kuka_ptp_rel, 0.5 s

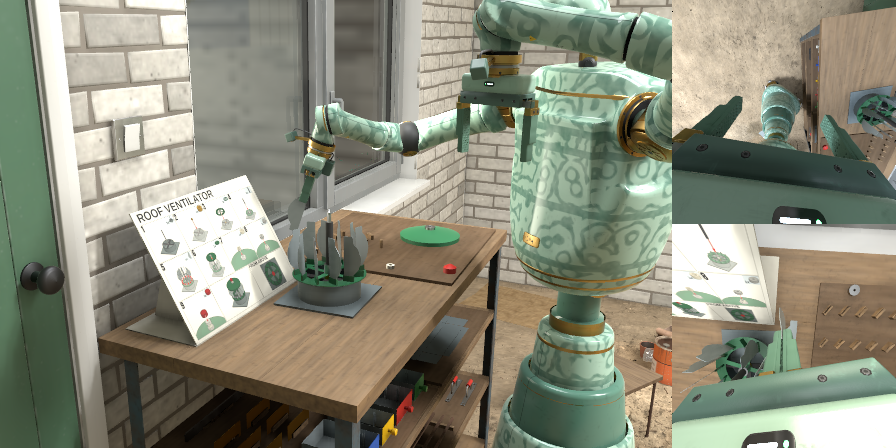R joints 60 47 -43 87 90 -119 -88, 565 -383 213, 28 -16 -95, -46 -89 1, 1. L joints 133 50 -105 102 -106 124 -147, 422 260 433, 0 0 -100, 43 -90 0, 110. Torso joints 407. Base. Camera 1010 1202 621, -30 -91 -28, -95 32 0

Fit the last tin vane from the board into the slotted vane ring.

R: PTP_REL {A1 10.73, A2 -18.00, A3 -4.27, A4 -22.10, A5 6.13, A6 -5.54, A7 -15.40}
R: GRIP(0.0)
L: PTP_REL {A1 -0.02, A2 -0.07, A3 0.01, A4 -0.05, A5 0.01, A6 -0.01, A7 0.02}
